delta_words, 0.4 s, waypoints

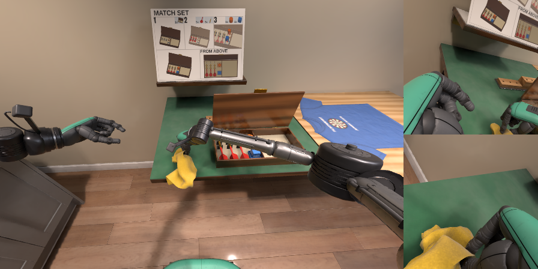R -69 495 404, 0 100 0, -57 0 82, 0, tips 14 38 125, 17 51 126, 6 44 68, -10 40 61, -20 39 55. L -273 332 342, 87 49 7, 8 0 -100, 21, tips 15 -21 124, 15 -72 125, 6 -43 74, -10 -40 66, -21 -39 60. Base. Head 0 39. Camera 512, 0 69 72, 100 0 0

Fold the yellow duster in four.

R right 1 up 18 ccw 2t504525489i505477489m500500496r500501497l500501497 L away 1 tipaway 0 open 1t500500500i500500500m500500499r500501500l500500500 B500500500
